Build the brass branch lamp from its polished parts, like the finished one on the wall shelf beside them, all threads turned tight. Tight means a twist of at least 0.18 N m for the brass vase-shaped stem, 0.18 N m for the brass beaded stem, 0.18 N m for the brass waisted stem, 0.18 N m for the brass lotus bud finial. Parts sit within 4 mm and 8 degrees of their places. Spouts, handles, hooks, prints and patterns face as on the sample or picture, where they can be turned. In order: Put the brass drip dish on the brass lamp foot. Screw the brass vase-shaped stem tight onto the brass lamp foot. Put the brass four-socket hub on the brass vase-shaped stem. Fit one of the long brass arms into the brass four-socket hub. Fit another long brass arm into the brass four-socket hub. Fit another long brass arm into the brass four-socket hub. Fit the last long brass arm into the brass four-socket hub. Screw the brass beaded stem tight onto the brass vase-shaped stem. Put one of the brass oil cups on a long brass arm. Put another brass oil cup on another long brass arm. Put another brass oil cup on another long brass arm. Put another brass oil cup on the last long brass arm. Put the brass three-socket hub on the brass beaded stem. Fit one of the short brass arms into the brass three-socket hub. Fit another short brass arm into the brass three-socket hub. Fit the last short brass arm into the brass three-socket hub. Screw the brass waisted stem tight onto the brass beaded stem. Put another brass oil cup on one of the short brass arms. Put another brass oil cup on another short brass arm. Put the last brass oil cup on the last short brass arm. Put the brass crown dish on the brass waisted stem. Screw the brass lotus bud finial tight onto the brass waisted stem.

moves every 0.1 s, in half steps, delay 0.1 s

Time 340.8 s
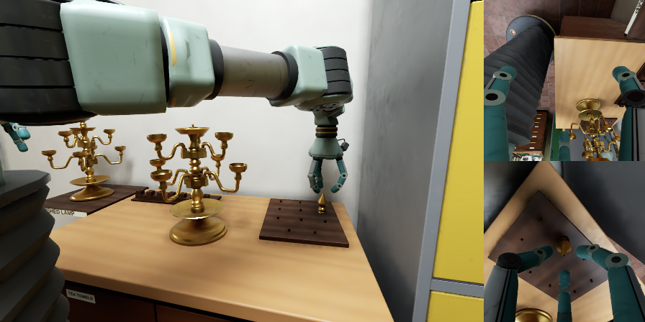C511 R565553416500600500503500400040t500472647i524514647m476514647e537486351 L366514380530595493472515595142t500582647i571459647m429459647e296487347

R496502496
R496508496
R496522496
R497534497
R497546497
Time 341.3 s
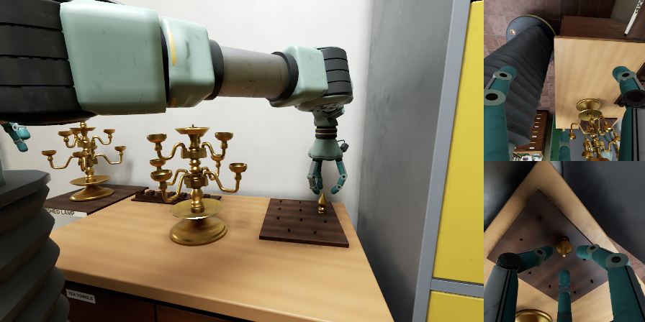C511 R565554416500600500503500400040t500472647i524514647m476514647e537486350 L366514380530595493472515595142t500582647i571459647m429459647e296487347

R497550497501500499500
R497544497
R497534497t500505500i496498500m504498500
Rt500506500i495498500m504497500
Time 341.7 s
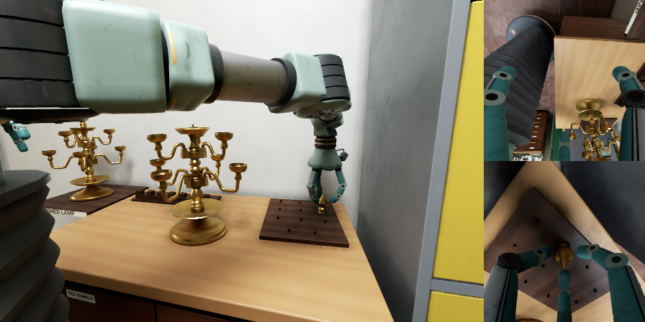C511 R565562416500600500503500400040t500472647i524514647m476514647e537489351 L366514380530595493472515595142t500582647i571459647m429459647e296487347

Rt500506500i495498500m504497500
R497500497t500506500i495497500m504497500
Ri495497500m505497500
Rt500503499i498498499m503499499
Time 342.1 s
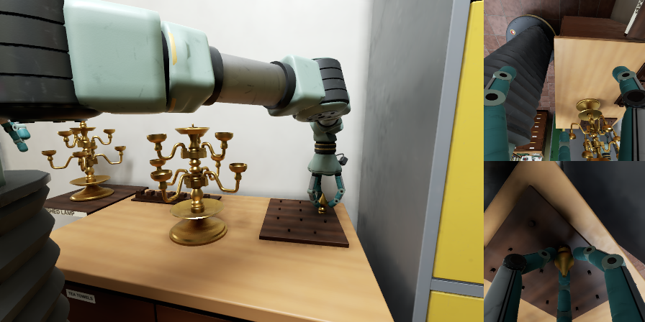C511 R565565416500600500503500400028t500479647i519511647m480511647e537490352 L366514380530595493472515595142t500582647i571459647m429459647e296487347

Rt500507496i492495495m508496495
Rt500511494i486492492m513492492
Rt500508496i490494495m509494495
R496492496t500510495i487492493m512493494
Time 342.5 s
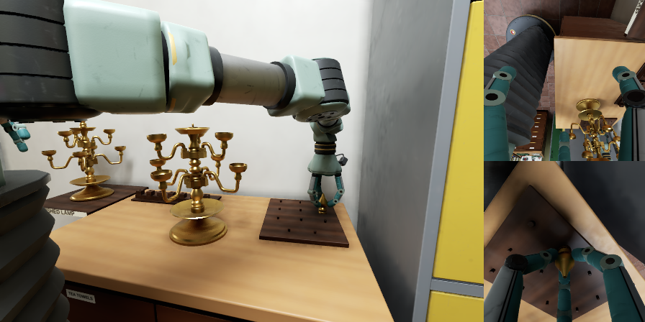C511 R565565416500600500503500400023t500481646i517510646m483510646e537490352 L366514380530595493472515595142t500582647i571459647m429459647e296487347

R496486496t500512495i485491492m514492493
R493472495500496500500m515491492
R486452494500490500500t500512494
R465426489500472500500
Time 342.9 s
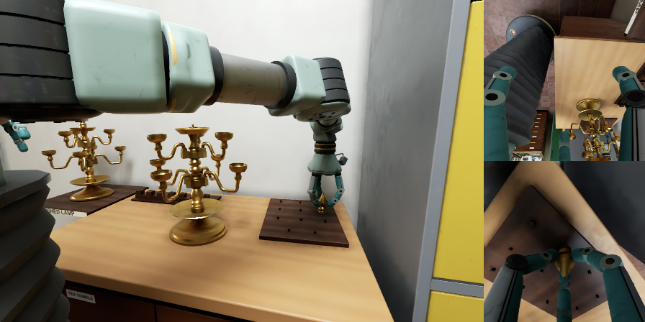C511 R565564416500600500503500400022t500482646i517510646m483510645e537490351 L366514380530595493472516595142t500582647i571459647m429459647e296487347

R441406484500452500500m514491493
R413390477500428500500t500512494i484490491m515491492
R391384473500408500500t500514493i481489489m518489490
R374380469500394500500t500516492i479487487m520488488
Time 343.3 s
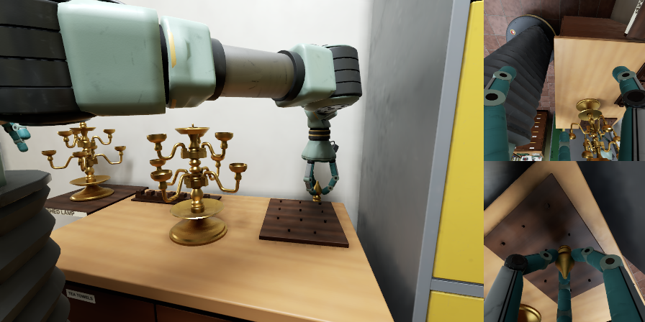C511 R558553414500600500522500402022t500482646i517510646m483510645e540486345 L366514380530595493472516595142t500582647i571459647m429459647e295487347

R367380468500386500500t500517491i478487486m521487487
R363380466500382500500e502472487
R363380466500380500500
R360382466499380501500
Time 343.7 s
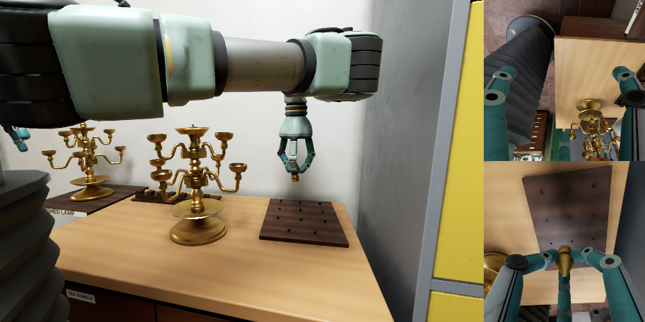C511 R537533410500600501576500435022t500482646i516510645m483510645e543482339 L366514380530595493472516595142t500582647i571459647m429459647e296487347

R360382466499380501500
R360382466499380501500
R360380466499378501500
R360380466500378500500
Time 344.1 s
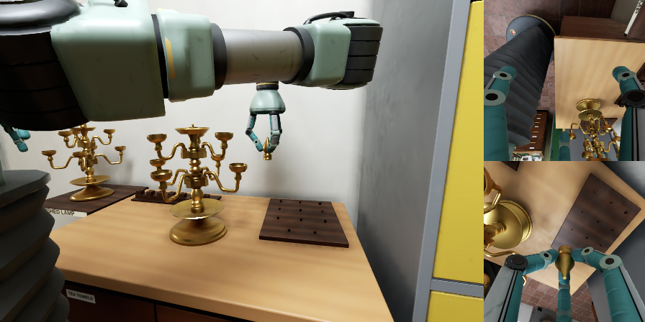C511 R519519406500600501599500483022t500482646i516510645m483509645e542478341 L366514380530595493472516595142t500582647i571459647m429459647e296487347

R360382466500378500500
R358386465500378500500
R358394465499378499500
R361412465497380500500
